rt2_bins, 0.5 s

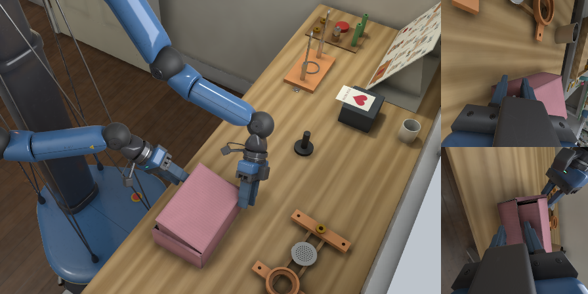R 450 53 82, 68 31 -67, 69 5 72, 40. L 642 112 62, 25 -60 -76, -10 -80 60, 30. Base. Camera 964 -465 1146, -36 50 -79, 81 59 1

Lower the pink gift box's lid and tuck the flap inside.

0 125 122 163 114 151 119 166 133 141 141 126 128 132 106 128 128 128
